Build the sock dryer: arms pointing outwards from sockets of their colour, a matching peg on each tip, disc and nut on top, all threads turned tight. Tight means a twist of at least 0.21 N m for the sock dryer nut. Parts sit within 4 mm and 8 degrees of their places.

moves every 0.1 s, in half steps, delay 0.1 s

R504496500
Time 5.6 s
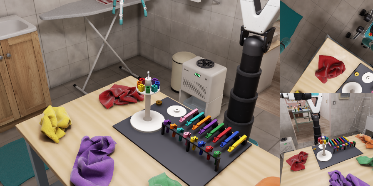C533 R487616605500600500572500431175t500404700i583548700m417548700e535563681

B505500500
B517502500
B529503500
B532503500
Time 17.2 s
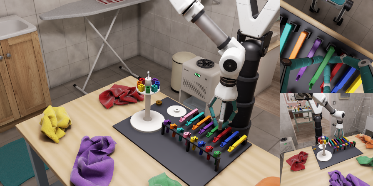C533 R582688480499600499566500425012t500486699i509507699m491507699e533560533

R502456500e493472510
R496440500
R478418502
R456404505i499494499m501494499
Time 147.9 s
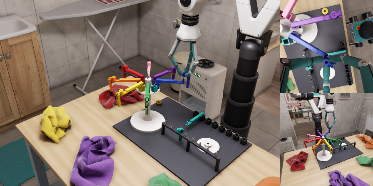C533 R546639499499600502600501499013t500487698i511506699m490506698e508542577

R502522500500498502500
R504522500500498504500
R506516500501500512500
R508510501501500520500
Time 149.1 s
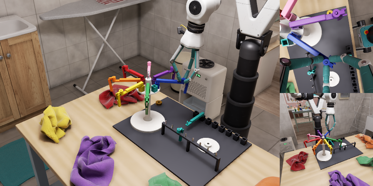C533 R546644499489599503599511500013t500486699i511506699m489506699e510542572

hold
hold
hold
R504492500t500497500i503502500m497502500
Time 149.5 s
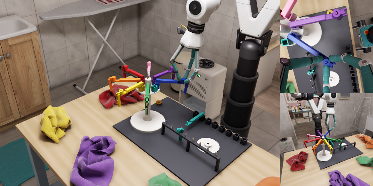C533 R546644499489599503599511500015t500485699i512507699m489507699e510542572

R504484500t500490500i510506500m491505500
R504472500t500488500i511507500m489506500
R508462503500502500500t500491501i509505500m491505501
R527464518498512500500
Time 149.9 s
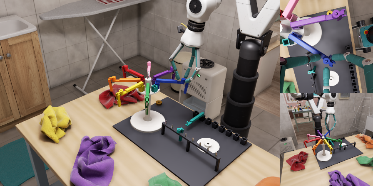C533 R546641499489599503599511500037t500474699i522512699m479512699e510540573

R552478534496524498500
R573522541494546496500m499501500e498504502
R584566536492566493500e495530486
R575608519493580491500e496562466
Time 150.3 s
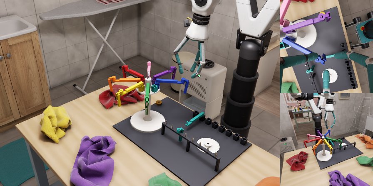C533 R553639504490599502599510487043t500472700i524514699m477514700e510539574

R560630502493584489500e495588462
R541640485493580489500e497602462
R528640474495572490500
R518626471497552492500
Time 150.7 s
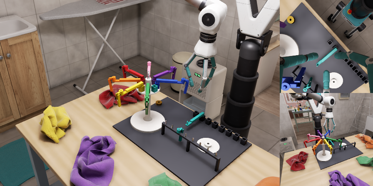C533 R564662504497600501579503439043t500472700i524514699m476514700e510556565

R510608471496530496500
R506584476498514498500
R503562484
R505536490
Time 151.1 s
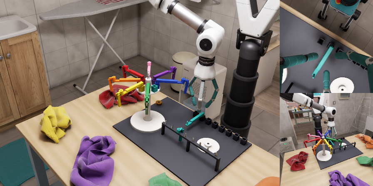C533 R566679500500600501567501426043t500472700i524514699m476514700e511567561

hold
hold
hold
hold
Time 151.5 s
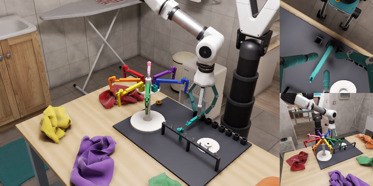C533 R566684499500600500566500425043t500472700i524514699m476514700e512570560

hold
R502510500t500503500i498499500m502498500
R502522502t500509500i493496500m507496500
R502530502t500512500i490494500m510494500e502518498
R502528502t500511500i490494500m510494500e502516498
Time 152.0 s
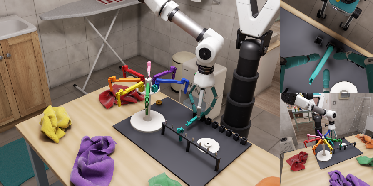C533 R566686499500600500566500425033t500478700i520511699m480511700e512571560

Rt500505500i496498500m504497500e502510498
Rt500501500m501500500
Rt500505498i496497498m504497498
Rt500507497i492495497m508495497
hold
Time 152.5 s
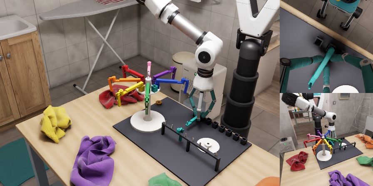C533 R566689499500600500566500425018t500485700i514508699m487508699e512573559

Rt500507498
R504496500498500502500i497496498m504495498
R504492500498500504500i497495499
R504486500i498495499m503494498
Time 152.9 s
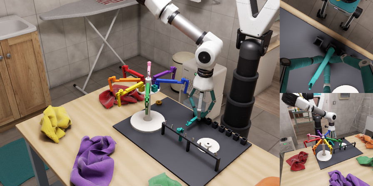C533 R566689499500600500566500425013t500486699i510507698m491507698e513573559

R504482500498498502500
R502476500
R502468500
R502452502m502494499
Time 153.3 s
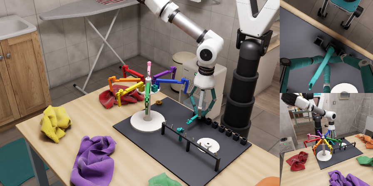C533 R566687499499600499567500426013t500486699i510507698m491507698e512572560

R504434504e491454513
R503408508e488434523
R501382514502498500500e488420531
R499364516502480500500i499495499e489408539
